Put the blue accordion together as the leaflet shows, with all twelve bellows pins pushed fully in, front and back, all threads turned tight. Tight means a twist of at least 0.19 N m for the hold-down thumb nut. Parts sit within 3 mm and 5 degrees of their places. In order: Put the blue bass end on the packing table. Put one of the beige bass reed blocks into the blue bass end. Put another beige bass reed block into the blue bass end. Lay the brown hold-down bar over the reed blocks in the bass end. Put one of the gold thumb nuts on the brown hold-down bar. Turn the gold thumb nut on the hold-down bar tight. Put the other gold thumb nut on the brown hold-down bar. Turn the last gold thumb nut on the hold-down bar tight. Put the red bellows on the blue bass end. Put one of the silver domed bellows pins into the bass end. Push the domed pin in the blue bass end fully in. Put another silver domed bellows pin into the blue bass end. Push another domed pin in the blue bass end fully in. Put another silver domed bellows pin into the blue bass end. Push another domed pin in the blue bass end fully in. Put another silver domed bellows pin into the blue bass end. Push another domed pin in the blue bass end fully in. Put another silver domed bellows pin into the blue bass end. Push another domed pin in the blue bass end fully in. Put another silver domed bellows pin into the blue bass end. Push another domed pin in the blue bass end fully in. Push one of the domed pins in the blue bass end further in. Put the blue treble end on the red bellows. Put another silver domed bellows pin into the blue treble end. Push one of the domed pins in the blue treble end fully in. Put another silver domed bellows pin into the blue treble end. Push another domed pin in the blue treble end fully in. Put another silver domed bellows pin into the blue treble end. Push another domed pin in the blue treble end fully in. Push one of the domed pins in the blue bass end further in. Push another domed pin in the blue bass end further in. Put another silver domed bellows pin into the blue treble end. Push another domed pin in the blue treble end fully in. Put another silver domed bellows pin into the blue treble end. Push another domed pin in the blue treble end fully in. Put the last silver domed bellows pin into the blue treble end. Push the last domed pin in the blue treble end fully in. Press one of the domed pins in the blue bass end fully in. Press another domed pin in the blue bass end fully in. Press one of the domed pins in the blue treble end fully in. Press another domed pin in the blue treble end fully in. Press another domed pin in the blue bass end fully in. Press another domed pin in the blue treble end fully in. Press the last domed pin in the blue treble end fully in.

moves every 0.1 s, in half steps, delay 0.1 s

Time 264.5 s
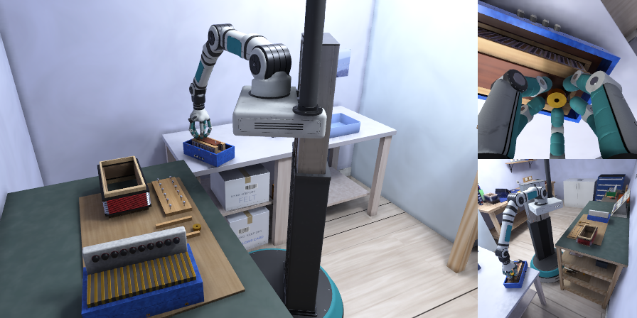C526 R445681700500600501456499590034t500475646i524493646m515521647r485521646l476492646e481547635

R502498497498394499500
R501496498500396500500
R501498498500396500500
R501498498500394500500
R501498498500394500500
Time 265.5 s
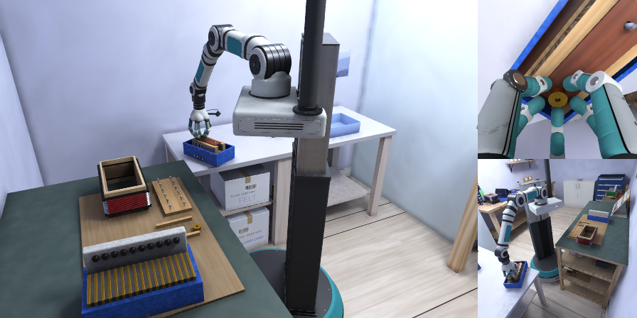C526 R445680700500600500426500433034t500475646i524493646m515521647r485521646l476492646e481547636

R501496498502394501500
R501496498500394500500
R502498497501394498500
R504498498500414500500
R501496498500456500500
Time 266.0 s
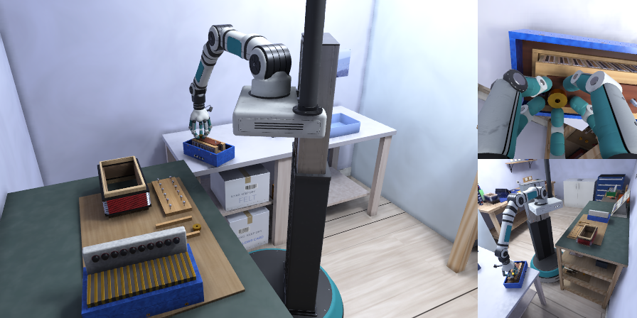C526 R445681700500600500513500401034t500475646i524493646m515521647r485521646l476492646e481547636

R501498498500488500500
R501498498
hold
Rt500503500i497501500m498497500r501498500l502501500
Rt500504500i496501500m497496500r503496500l504501500
Rt500504500i496501500m497496500
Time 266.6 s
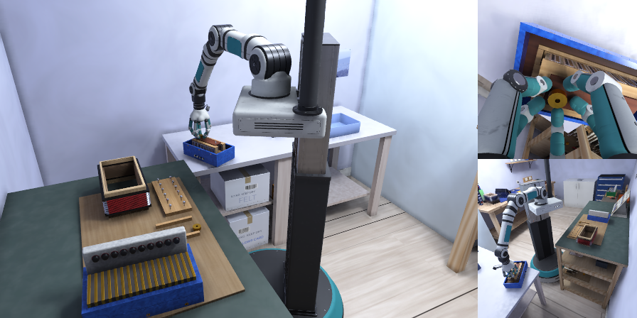C526 R445680700500600500524500403032t500476646i523493646m514520647r486520646l477492646e481547636

Rt500504500i495501500m497496499r503496500l504501500
Rt500503500i496501500m498497500r502497500l504501500
Rt500503499i495501498m497495498r503496498l504502498
Rt500507496i490503494m493490494r507491494l510504494
Rt500511494i484505490m489485490r510486490l516506491
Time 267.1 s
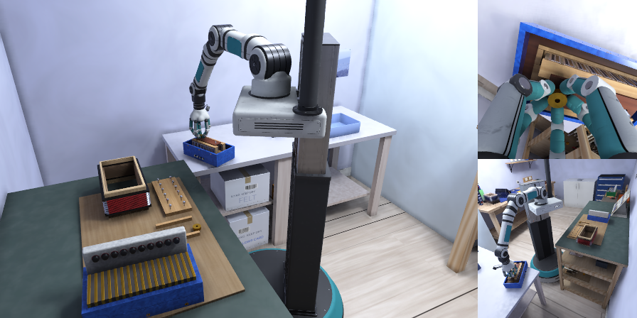C526 R445680700500600500524500403021t500482646i518494646m511515647r489516646l482494646e481547636

R501496498502508501500t500511494i484506490m489485489r510486490l516506490
R501496498502526501500r510486490l516506490
R501494498500552500500
R501494498500582500500m488487490
R501496498500600500500i484505491
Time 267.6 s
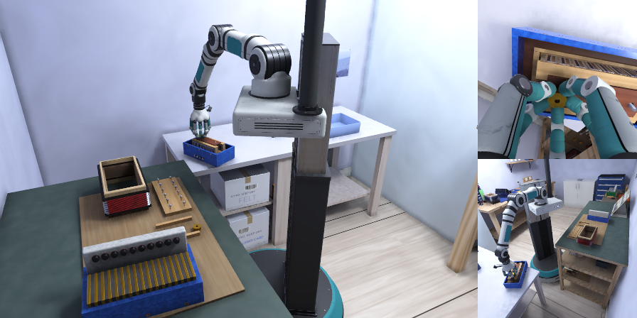C526 R445681700500600500505500400018t500483645i516495645m511513646r490514645l483494645e481547636

R501494498502608501500
R501494498502608501500
R500494500500608500500
R500494500500608500500
R500494500502608501500
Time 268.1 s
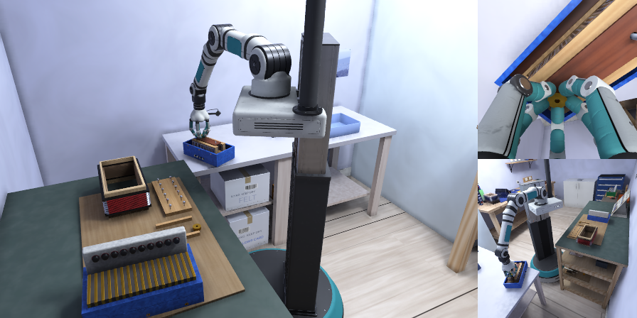C526 R445681700500600500415500447018t500483645i516495645m511513646r490514645l483494645e481547636

R500494500502608501500
R500494500500610500500
R502494501500610500500i484505490m487488490r509487491l516505491
R502494501502608501500
R502494501502608501500
